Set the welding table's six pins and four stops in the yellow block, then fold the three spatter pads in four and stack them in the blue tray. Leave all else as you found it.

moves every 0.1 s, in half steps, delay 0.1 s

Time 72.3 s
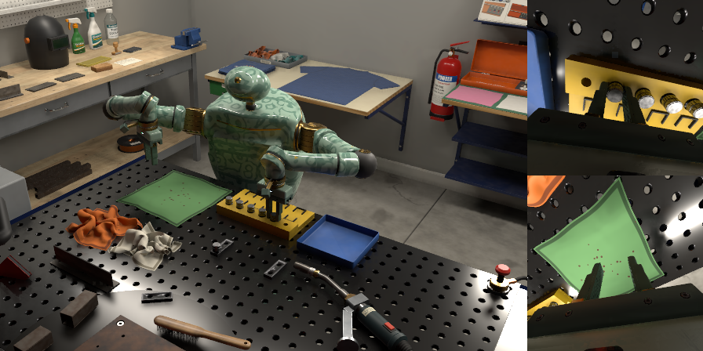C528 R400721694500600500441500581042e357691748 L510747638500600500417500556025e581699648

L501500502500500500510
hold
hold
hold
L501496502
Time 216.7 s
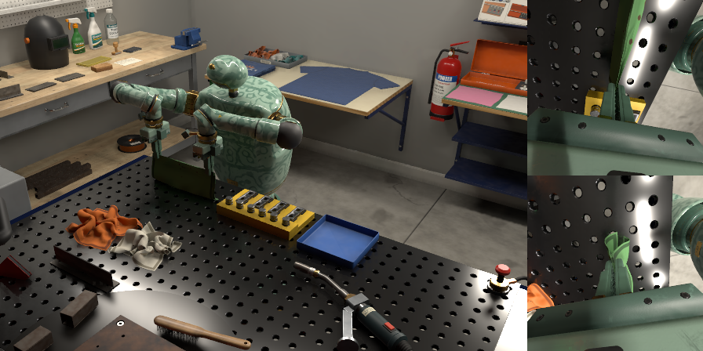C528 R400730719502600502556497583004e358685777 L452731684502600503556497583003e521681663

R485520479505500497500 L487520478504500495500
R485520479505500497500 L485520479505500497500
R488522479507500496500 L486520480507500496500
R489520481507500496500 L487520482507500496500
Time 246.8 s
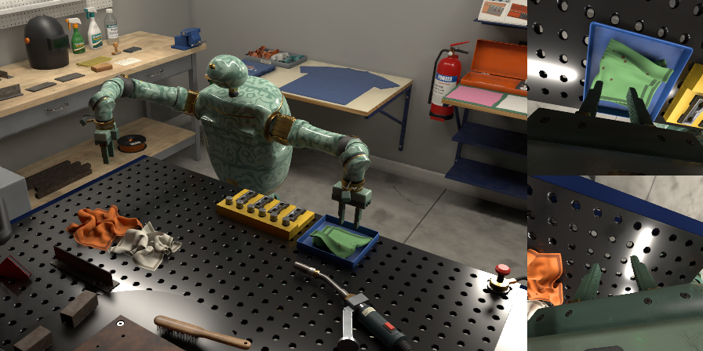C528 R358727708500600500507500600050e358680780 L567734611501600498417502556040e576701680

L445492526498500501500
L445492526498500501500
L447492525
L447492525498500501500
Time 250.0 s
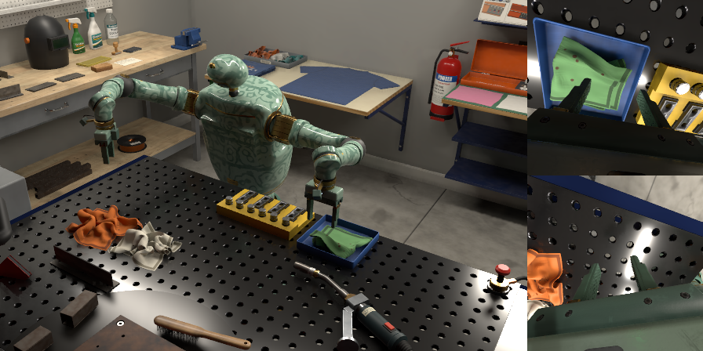C528 R358727708500600500507500600050e358679780 L550739618500600499417501556076e578703682

L537524480
L524522486
L512512493
hold
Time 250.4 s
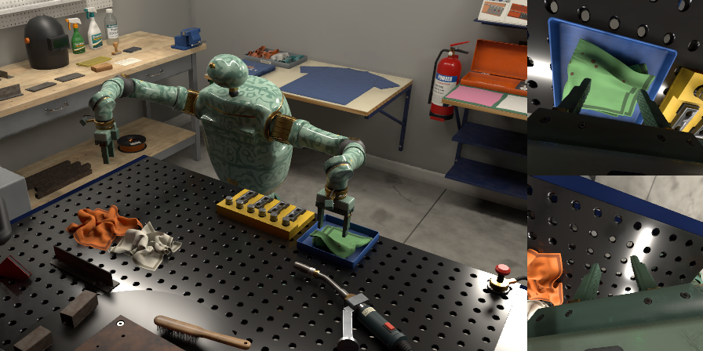C528 R358727708500600500507500600050e358679780 L557744614500600500417500556076e578703681

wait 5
L498500501
hold
hold
hold
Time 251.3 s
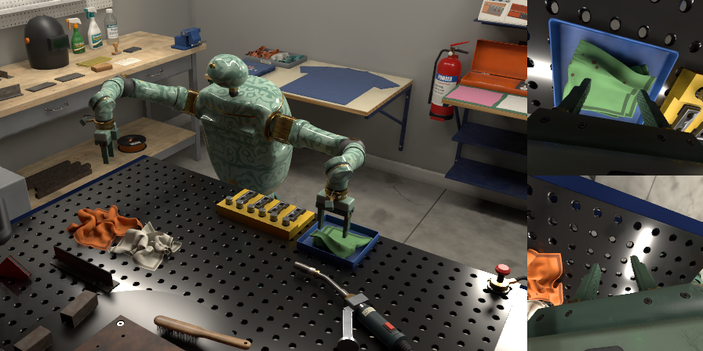C528 R358727708500600500507500600050e358679780 L557744614500600500417500555076e578703681

hold
L500502500
L499506498
L499508498
L499508498
L498508497
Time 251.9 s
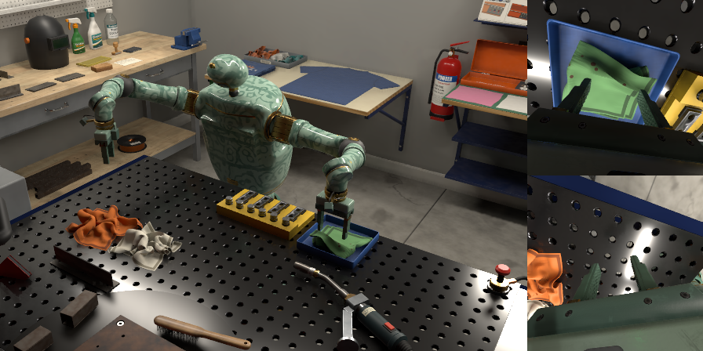C528 R358727708500600500507500600050e358679780 L556745613500600500417500556076e578703681

L498510497500502500500
L498510497
L498510497500500500500
L497508495
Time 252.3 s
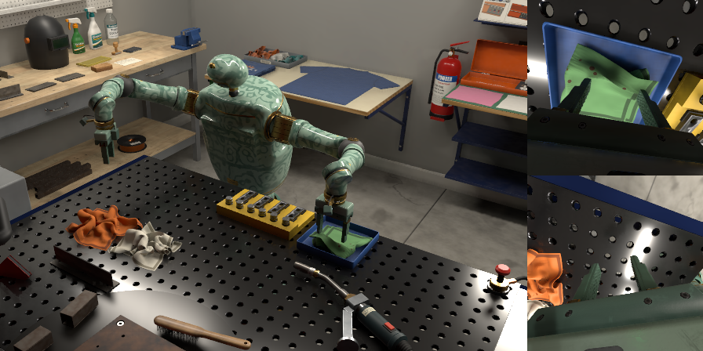C528 R358727708500600500507500600050e358679780 L556748612500600500417500556076e577703681

L495506496
L495506496
L497508495
L497508495
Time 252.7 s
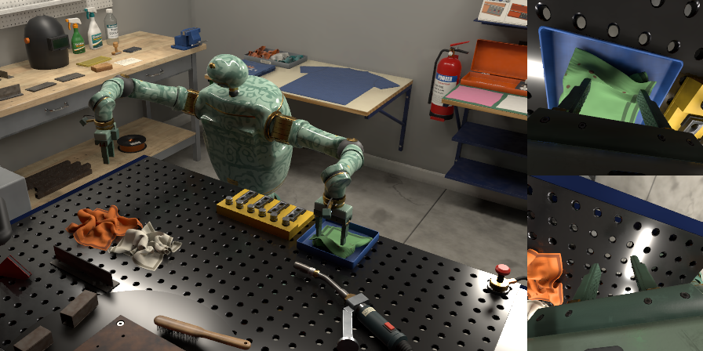C528 R358727708500600500507500600050e358679780 L555749611500600500417500556076e576703680

L496508493
L496506493
L496506493
L494506494
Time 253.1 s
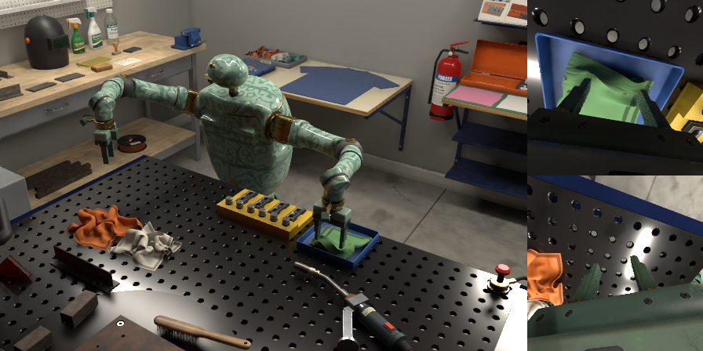C528 R358727708500600500507500600050e358679780 L554751610500600500417500556076e575703679

L494506494
L496504493
L496504493
L493504492
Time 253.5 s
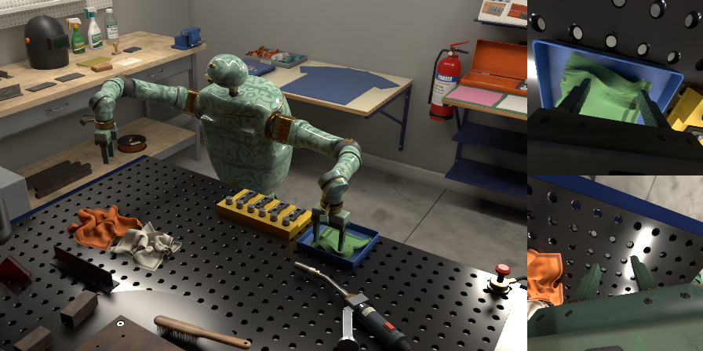C528 R358727708500600500507500600050e358679780 L553753608500600500417500556076e573703677

L493504492
L495504491
L496504493
L493504492
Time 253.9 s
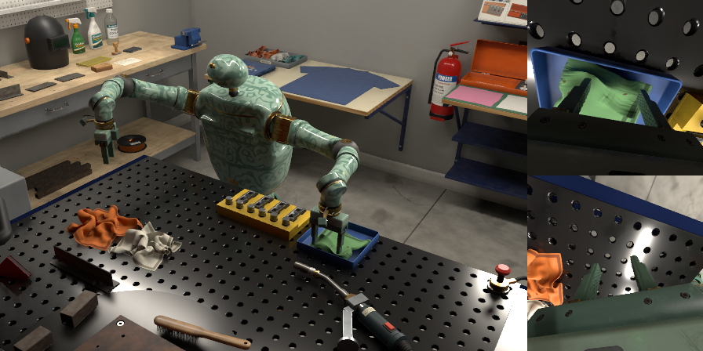C528 R358727708500600500507500600050e358679780 L552754606500600500417500556076e571702676

L494502494
L497502495
hold
hold
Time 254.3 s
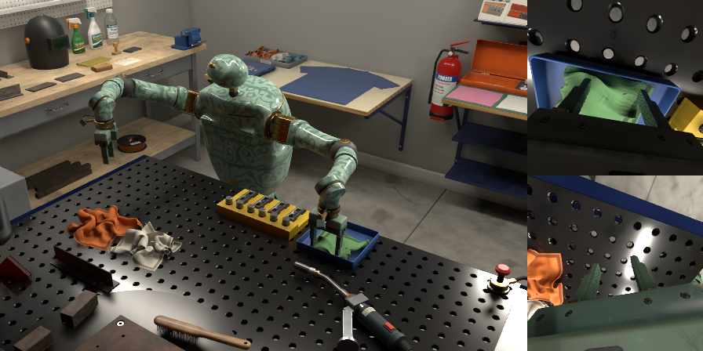C528 R358727708500600500507500600050e358679780 L551755605500600500417500556076e570702674

hold
hold
L500486500
L500472500
